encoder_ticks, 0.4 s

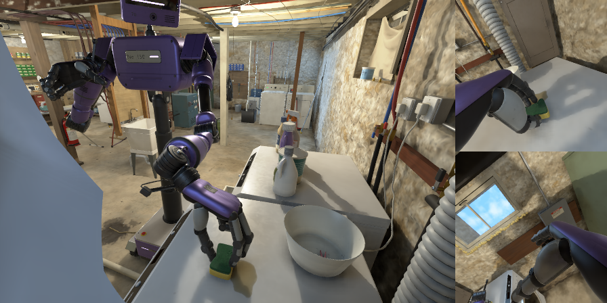R joints 34 13 -44 146 0 -97 111, 609 14 1507, 44 82 -36, 87 -48 -3, 168, tips 26 -19 216, 37 182 218, 7 183 219, -22 184 213, -49 181 180. L joints 35 19 0 65 -33 -83 88, 874 808 1053, 23 23 -95, 8 -97 -22, 42, tips 26 -45 218, 42 -112 219, 11 -114 219, -17 -72 107, -37 -70 97. Torso joints 781. Camera 1301 957 1585, -88 -29 -38, -32 95 1
2440,2192,1553,3711,2043,950,3313,168,26,-19,216,37,182,218,7,183,219,-22,184,213,-49,181,180,2445,2262,2053,2790,1672,1109,3051,42,26,-45,218,42,-112,219,11,-114,219,-17,-72,107,-37,-70,97,781

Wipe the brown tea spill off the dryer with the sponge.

2439,2193,1553,3710,2044,954,3313,168,26,-18,216,37,182,218,7,183,219,-22,184,213,-49,181,180,2458,2302,2062,2735,1703,1163,3048,27,26,-53,217,41,-109,218,11,-111,218,-18,-72,106,-37,-71,96,782
